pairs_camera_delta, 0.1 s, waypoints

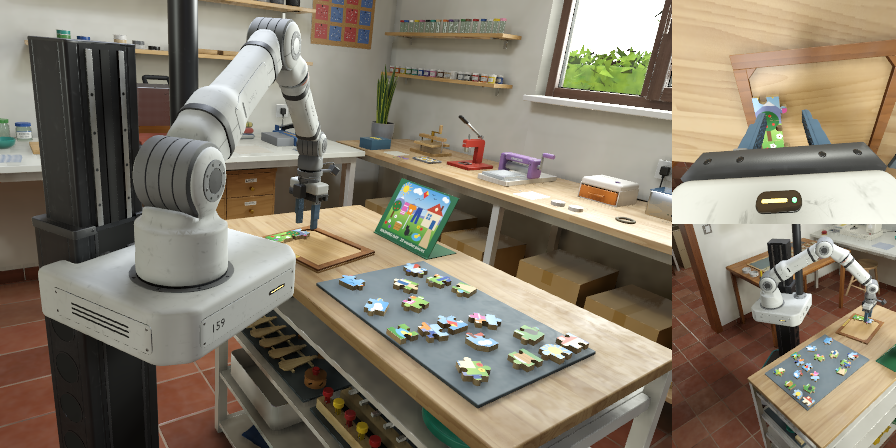R -84 -6 1433, -8 95 31, 71 27 -65, 51. Base. Camera 507, 8 -95 -31

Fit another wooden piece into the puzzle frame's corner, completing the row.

position x=+63 y=+17 z=-64 rotation rx=-0.1 ry=+0.0 rz=+0.1 | base forward=+1 left=+0 turn_left=+0.0
